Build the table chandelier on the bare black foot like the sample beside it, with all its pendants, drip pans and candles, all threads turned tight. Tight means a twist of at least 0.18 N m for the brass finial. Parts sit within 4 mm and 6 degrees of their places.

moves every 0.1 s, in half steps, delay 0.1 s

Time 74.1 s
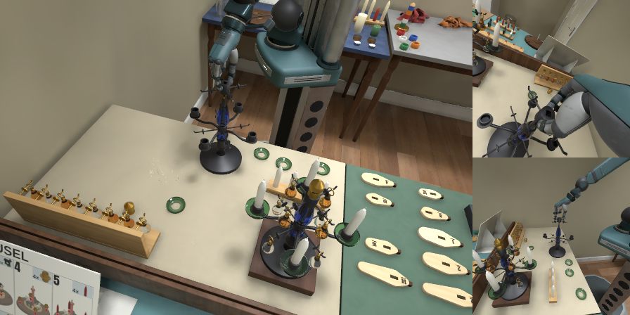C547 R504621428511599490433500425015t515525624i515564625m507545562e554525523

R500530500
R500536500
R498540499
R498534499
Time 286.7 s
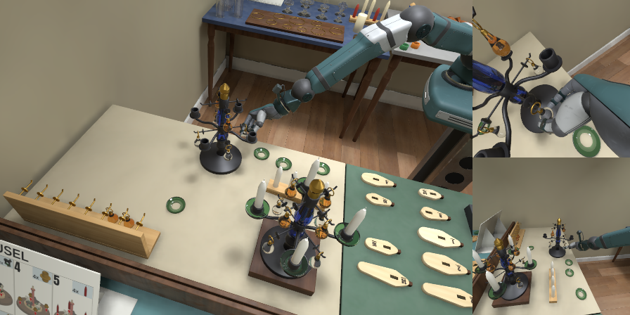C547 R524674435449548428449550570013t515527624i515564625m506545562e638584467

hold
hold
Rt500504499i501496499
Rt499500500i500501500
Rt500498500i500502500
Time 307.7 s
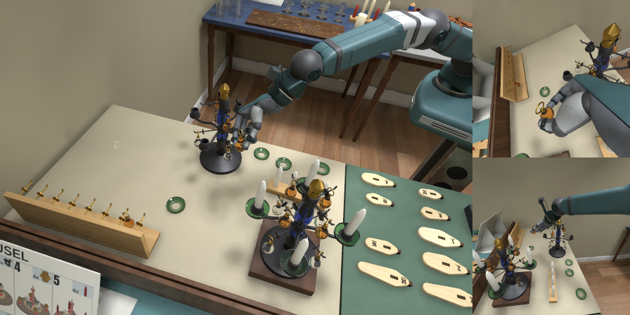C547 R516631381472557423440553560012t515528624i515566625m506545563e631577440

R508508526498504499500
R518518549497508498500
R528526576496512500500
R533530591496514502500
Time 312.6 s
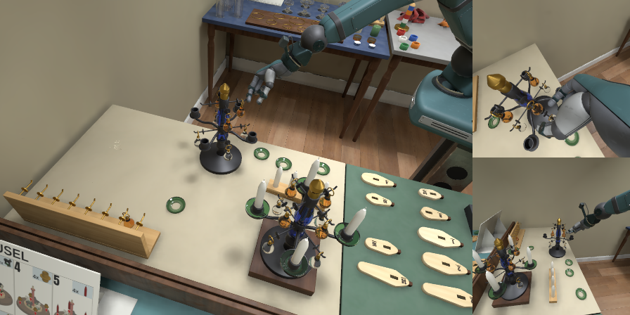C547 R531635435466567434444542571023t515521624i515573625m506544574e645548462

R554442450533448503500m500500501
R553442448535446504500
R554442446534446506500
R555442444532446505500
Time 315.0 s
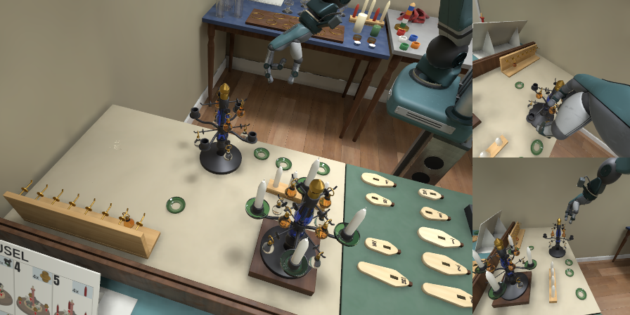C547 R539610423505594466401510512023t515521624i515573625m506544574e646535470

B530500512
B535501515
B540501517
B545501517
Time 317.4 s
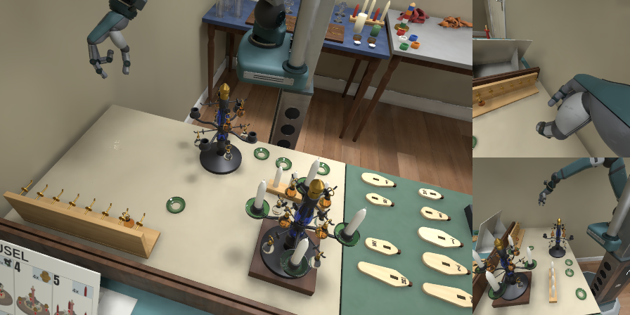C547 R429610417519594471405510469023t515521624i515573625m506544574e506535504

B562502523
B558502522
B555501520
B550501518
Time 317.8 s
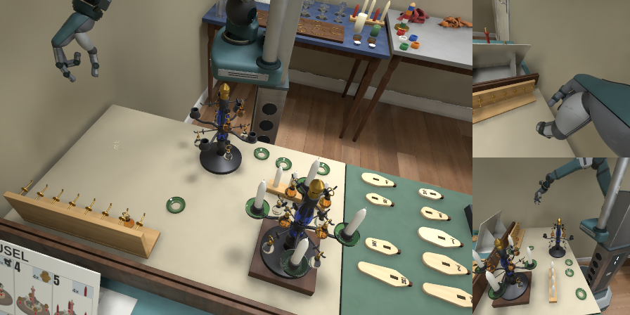C547 R412610411521594473408510463023t515521624i515573625m506544574e483535504

R499500502 B546501517
B540501516
B536501513
B530501511
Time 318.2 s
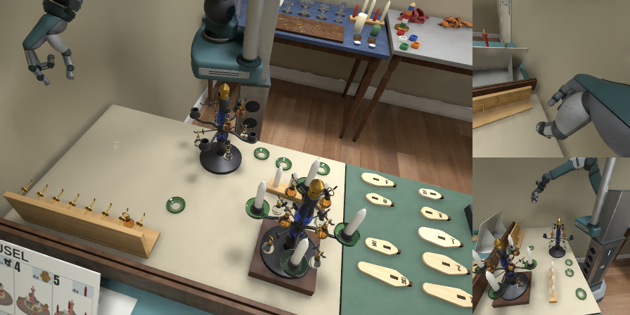C547 R400610407522594474409510459023t515521624i515573625m506544574e467535503

B525501509
B519501506
B514501505
R502498501 B508501503
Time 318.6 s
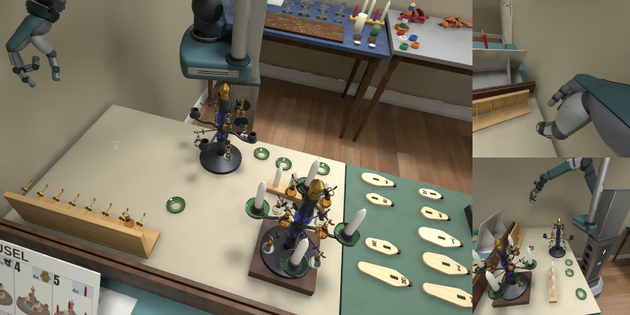C547 R394610405523594474410510457023t515521624i515573625m506544574e459535502

hold
hold
hold
hold
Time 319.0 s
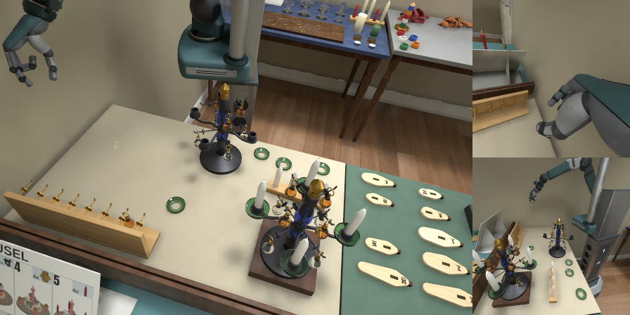C547 R394610405523594474410510457023t515521624i515573625m506544574e458535502

hold
hold
hold
hold
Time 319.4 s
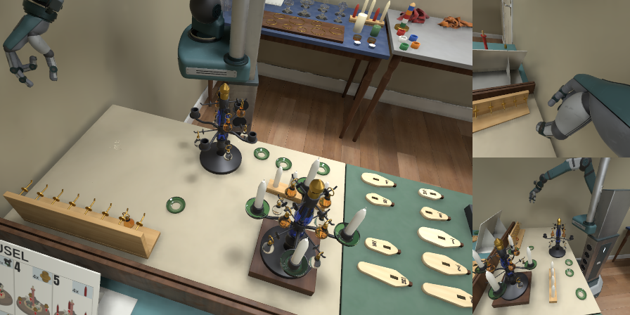C547 R394610405523594474410510456023t515521624i515573625m506544574e458535502

R519522488505482507500 B500500500
R541544473509464517500
R557562461512452523500
R565568459513446526500
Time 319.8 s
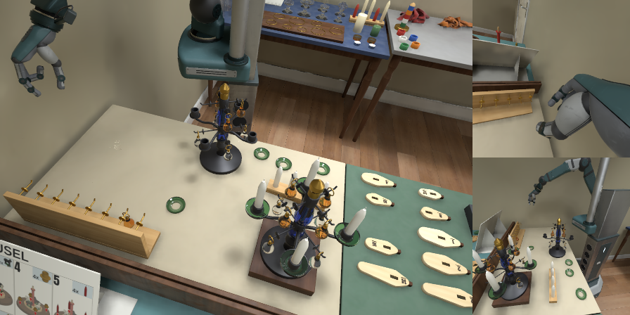C547 R401617401518597484421504439023t515521624i515573625m506544574e459536499

R568570458514442529500
R570568459514442529500
R569566461514442529500
R568564463514442529500
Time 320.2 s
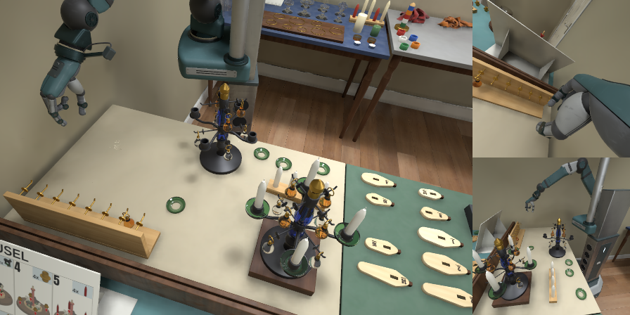C547 R415634392497600500458499409023t515521624i515573625m506544574e460540491

R567560464513442530500
R566556466513444530500
R564550470514444529500
R560544472515444530500
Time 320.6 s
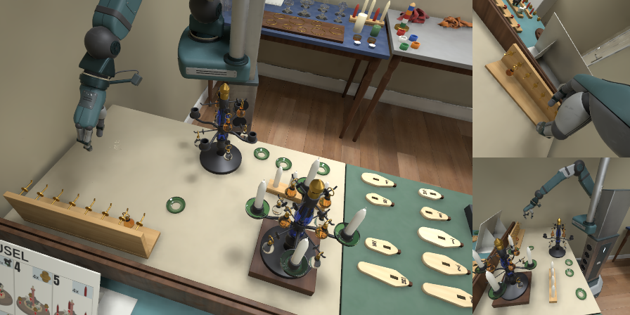C547 R426644386478597504493503400023t515521624i515573625m506544574e463545483

R558536476515444530500
R554532478516442528500
R552532474516442528500
R548536468515442530500
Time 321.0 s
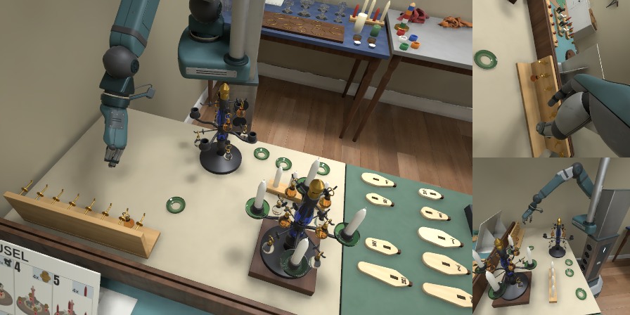C547 R436651381456590502532517407023t515521624i515573625m506544574e467549477

R547542462514442529500
R547546458511442529500
R548550453509442528500
R546554448509442528500
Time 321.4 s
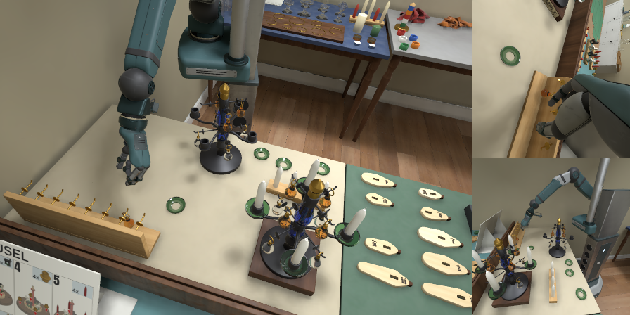C547 R444660371441579487561535429023t515521624i515573625m506544574e470558468

R544560444506442529500
R542560443505444528500
R536550454503454523500
R527536465502466517500
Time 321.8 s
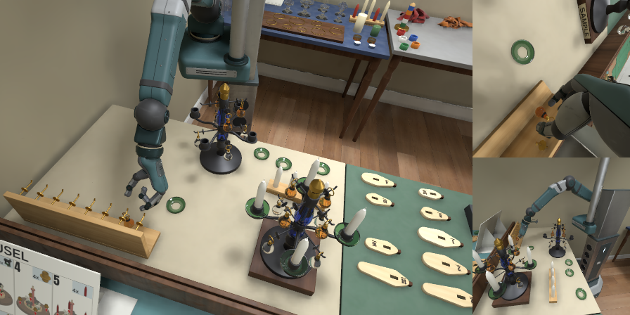C547 R452672359435568467575551458023t515521624i515573625m506544574e473571459

R515518481501482510500
R506506494
hold
hold
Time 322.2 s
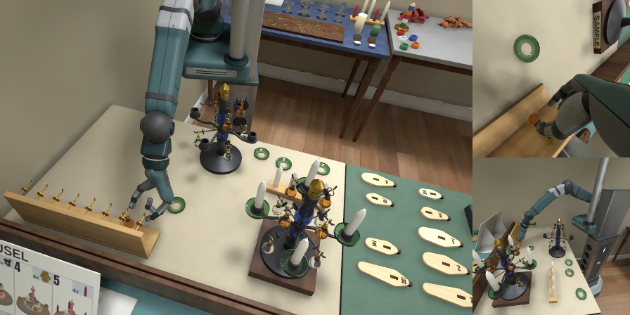C547 R454674357435566462576555465023t515521624i515573625m506544574e474574458

R489510491500502500500
R477520484500504500500
R470530480500506500500
R472528481
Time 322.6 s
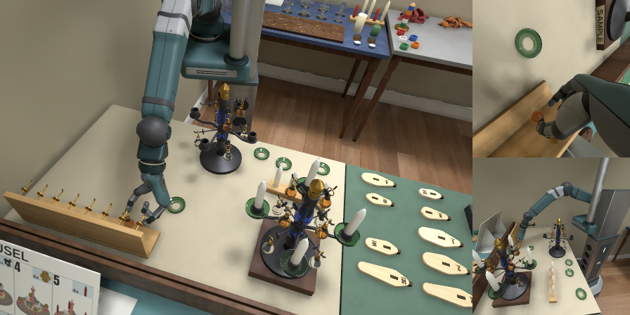C547 R450678354434566464575554463023t515521624i515573625m506544574e473579456

R479524488500504500500
R485514494
R492506498
hold
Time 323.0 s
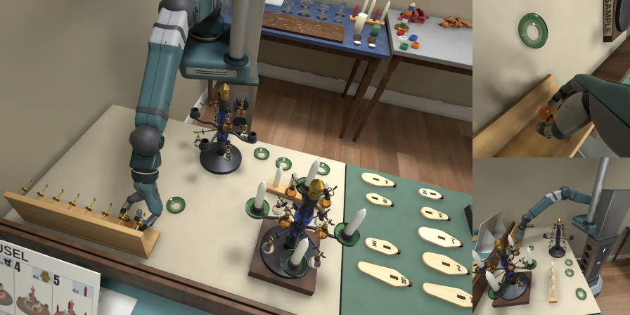C547 R447681352434566465575554462023t515521624i515573625m506544574e471584454

R500500500
hold
Rt500504500i500496500
hold
Rt500504500i500496500
Rt500503500i500496500
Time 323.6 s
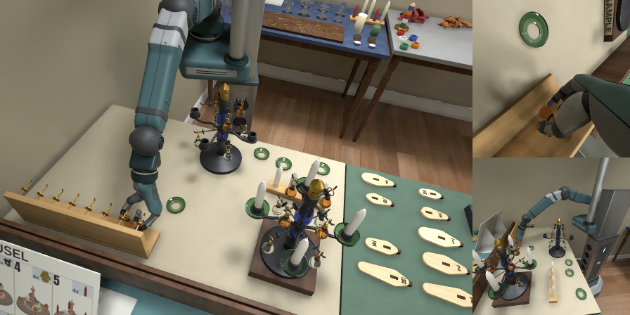C547 R447682352434566465575554462017t515525624i515569625m506544574e471584454

Rt500503500i500496500
Rt500503500i500496500
Rt500501500i500498500
Rt500502499i500497499m500500499
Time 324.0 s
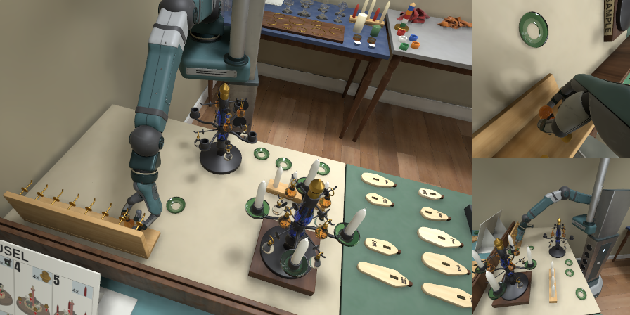C547 R447682352434566465575554462014t515526624i515567626m506544574e471584454

Rt501506498i501493498m500500497
Rt501507498
Rm500500497
Rm500500497
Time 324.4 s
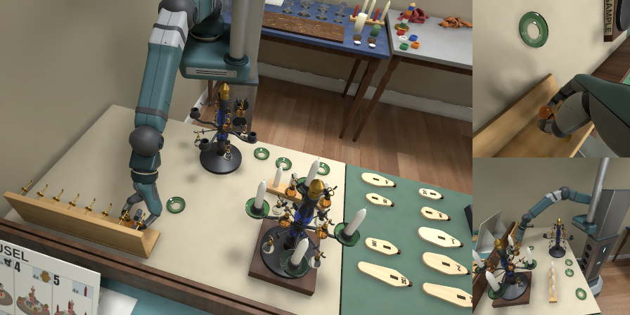C547 R447682352434566465575554462013t515527623i516566625m507544571e471584454

Rt500506499m500500497
Rm500500497
Rm500500497
R499498502
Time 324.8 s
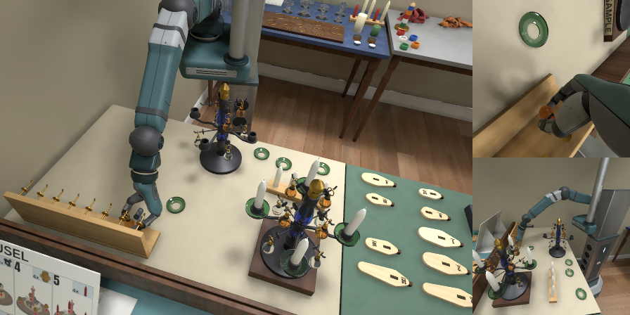C547 R447681352434566465575554462013t515527624i516566625m507544568e471584454

R500490507t501506499m500500497
R504482514
R506484522m500500497
R507490532
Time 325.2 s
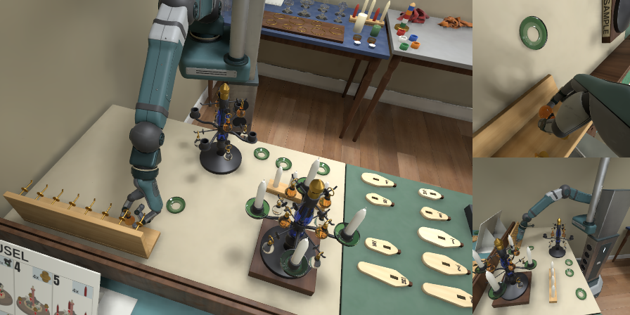C547 R447679355434566464575554462013t515527624i516566625m507544565e471580456

R504488533501504498500
R498476531503510495500
R490456533506520490500
R484438539508528486500
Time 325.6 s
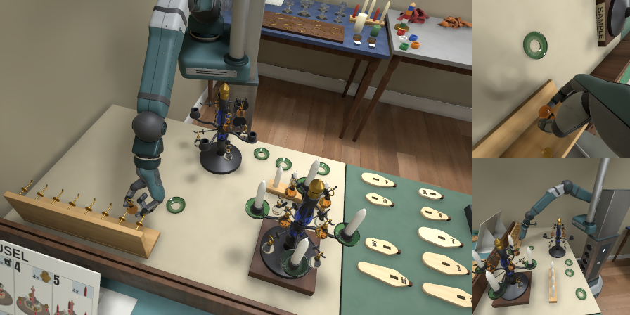C547 R447674362434569470574552457013t515527624i516566625m507544563e471572459

R479422545508536482500
R477412549509540480500
R475408552511544481500
R474410554511544481500
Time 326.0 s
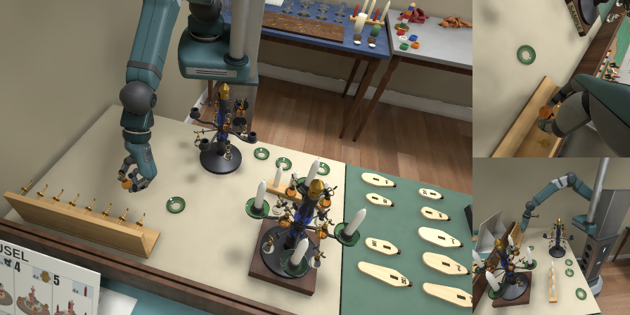C547 R443657373439579492567545441013t515527624i516566625m507544563e470559467

R472410553511546481500
R472410553511546481500
R472410553510546483500
R470410552512548484500
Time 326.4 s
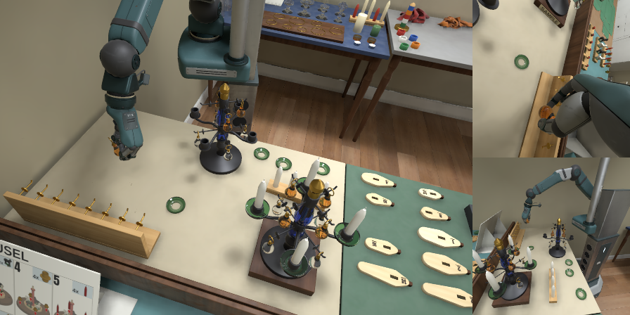C547 R438639384452586516550542424013t515527624i516566625m507544563e468549476

R469410554512548484500
R469410554511548485500
R471412555511548485500
R472414553510548487500
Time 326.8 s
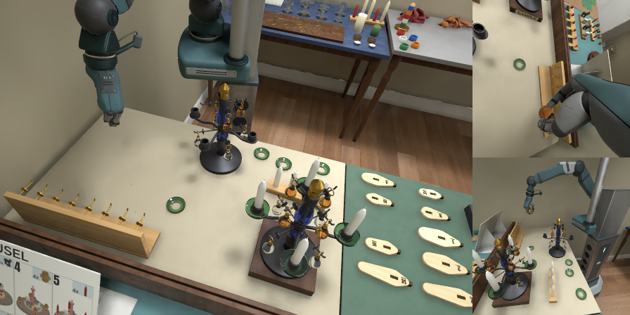C547 R433618398473588538523544413013t515527624i516566625m507544563e466543484

R473422547509544489500
R477434540508538491500
R486462524506522494500
R494486510504508498500
